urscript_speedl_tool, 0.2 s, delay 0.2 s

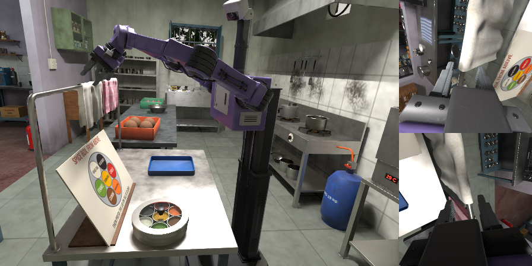R -458 53 1072, -48 88 -4, -87 -48 -9, 47. L -428 58 881, -66 75 -7, 75 66 8, 45. Base. Camera 573, 2 28 96, 100 -6 0

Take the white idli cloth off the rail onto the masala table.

speedl(in_tool([0.000, 0.006, 0.030, -0.01, 0.02, 0.01]), a=5) # right
rq_move(128) # right
speedl(in_tool([-0.001, -0.004, 0.034, 0.00, 0.00, 0.00]), a=5) # left
rq_move(133) # left
set_base([0.000, 0.000, 0.00])
